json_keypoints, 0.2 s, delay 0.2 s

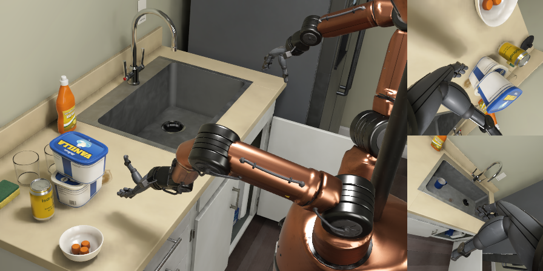R 398 -404 346, 0 0 -100, 91 -43 0, 81, tips 13 -10 103, 18 89 104, 3 90 105, -11 90 102. L 669 110 167, 98 -10 16, -16 2 99, 81, tips 13 31 89, 18 -110 89, 3 -111 91, -10 -111 88. Camera -24 1171 1138, 32 -77 -55, -90 -43 7
{"right": {"points": [398.5, -403.8, 465.8, 352.8, -383.0, 345.8, 443.9, -425.7, 345.9], "thumb": [12.5, -10.3, 103.3], "index": [17.7, 89.0, 104.3], "middle": [3.3, 89.6, 105.3], "ring": [-10.5, 89.9, 102.2]}, "left": {"points": [551.3, 122.7, 147.1, 660.9, 111.1, 216.3, 677.2, 109.2, 117.1], "thumb": [12.5, 31.4, 88.9], "index": [17.7, -110.1, 89.2], "middle": [3.4, -111.2, 90.6], "ring": [-10.4, -111.3, 87.7]}}

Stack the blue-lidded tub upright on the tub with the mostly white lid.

{"right": {"points": [398.9, -403.9, 465.7, 353.2, -383.1, 345.7, 444.3, -425.9, 345.8]}, "left": {"points": [522.3, 126.7, 157.4, 631.8, 115.2, 226.6, 648.2, 113.3, 127.4], "thumb": [12.7, 31.4, 88.4], "index": [17.7, -110.8, 89.2], "middle": [3.4, -110.8, 90.5], "ring": [-10.3, -111.3, 87.6]}}
